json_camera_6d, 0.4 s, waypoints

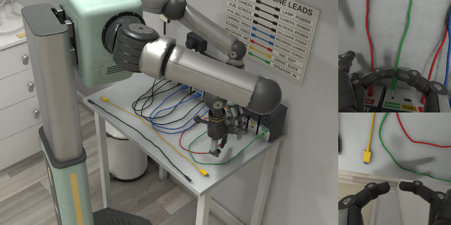R 184 136 1590, 13 78 62, 49 -59 64, 14, tips 0 -17 129, 23 102 129, 0 15 130, -23 101 131. L 228 34 1804, -10 88 46, -70 -39 59, 0, tips 0 11 129, 23 -78 145, 0 -6 131, -23 -78 145. Base. Camera 1156, 2 -79 -61
{"right": {"position": [0.184, 0.136, 1.590], "rotation": [-0.862, -0.214, 0.459, 0.488, -0.593, 0.640], "gripper": 0.014, "thumb": [0.000, -0.017, 0.129], "index": [0.023, 0.102, 0.129], "middle": [0.000, 0.015, 0.130], "ring": [-0.023, 0.101, 0.131]}, "left": {"position": [0.228, 0.034, 1.804], "rotation": [-0.704, 0.265, -0.659, -0.704, -0.390, 0.594], "gripper": 0.000, "thumb": [0.000, 0.011, 0.129], "index": [0.023, -0.078, 0.145], "middle": [0.000, -0.006, 0.131], "ring": [-0.023, -0.078, 0.145]}, "base": [0.000, 0.000, 0.000]}

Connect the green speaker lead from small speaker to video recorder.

{"right": {"position": [0.137, 0.170, 1.569], "rotation": [-0.581, -0.380, 0.719, 0.801, -0.423, 0.424], "gripper": 0.015, "thumb": [0.000, -0.017, 0.129], "index": [0.023, 0.103, 0.129], "middle": [0.000, 0.015, 0.130], "ring": [-0.023, 0.103, 0.129]}, "left": {"position": [0.229, 0.035, 1.806], "rotation": [-0.706, 0.271, -0.654, -0.703, -0.385, 0.598], "gripper": 0.000, "thumb": [0.000, 0.005, 0.125], "index": [0.023, -0.077, 0.146], "middle": [0.000, 0.005, 0.124], "ring": [-0.023, -0.077, 0.146]}, "base": [0.000, 0.000, 0.000]}
